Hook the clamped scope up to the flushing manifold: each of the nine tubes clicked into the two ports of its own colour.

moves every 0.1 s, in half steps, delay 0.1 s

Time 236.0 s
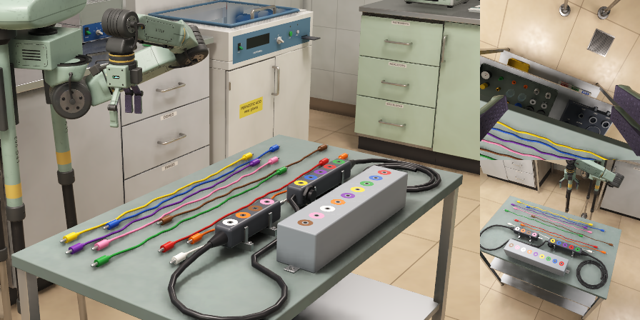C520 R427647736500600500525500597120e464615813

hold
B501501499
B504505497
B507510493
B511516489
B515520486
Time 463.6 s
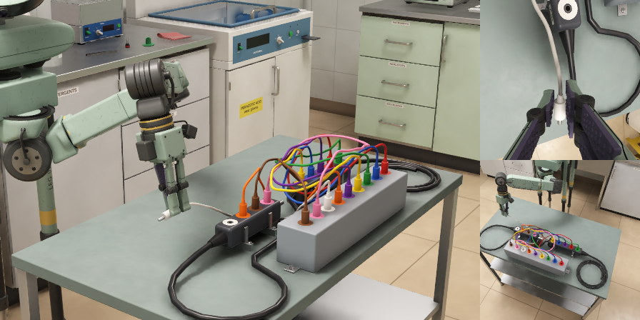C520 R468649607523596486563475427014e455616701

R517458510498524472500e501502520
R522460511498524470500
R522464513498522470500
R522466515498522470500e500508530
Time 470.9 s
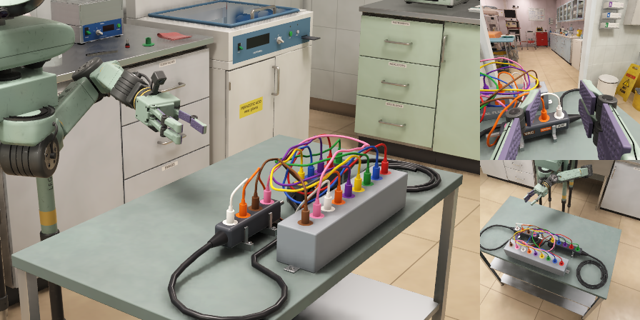C520 R472627652559514421420499440050e401633783

hold
hold
hold
hold
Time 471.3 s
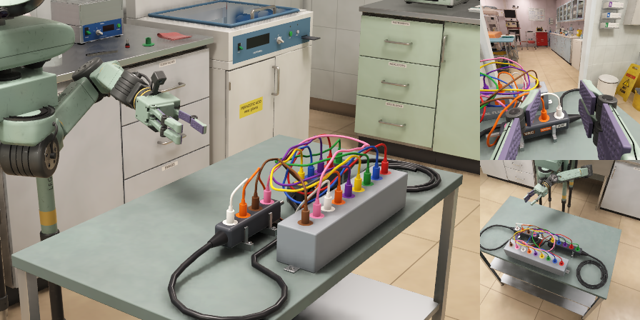C520 R472627652559514421420499440050e401633783

hold
hold
hold
hold
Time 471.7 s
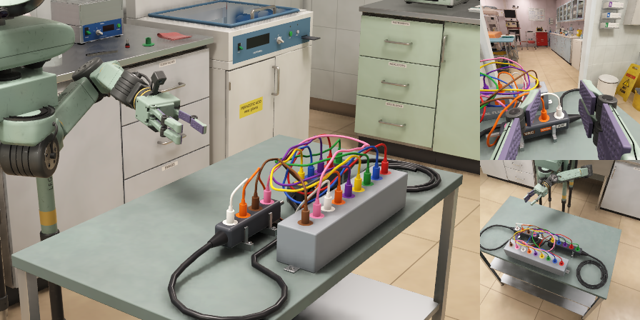C520 R472627652559514421420499440050e401633783

done
